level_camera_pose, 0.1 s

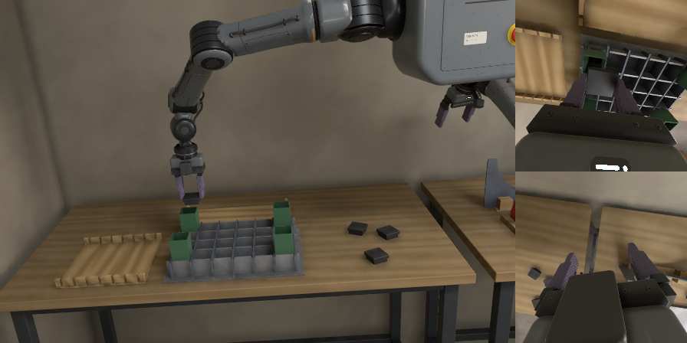R 607 452 1600, -11 90 42, 95 -2 30, 94. L -243 568 1402, 0 100 0, 100 0 -3, 50. Base. Camera 742, -3 34 94, 100 8 0
R652613650489590542595498530094 L439642600500600500600500497050 B500500500

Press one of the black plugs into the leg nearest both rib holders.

L435645602499600500600501498040
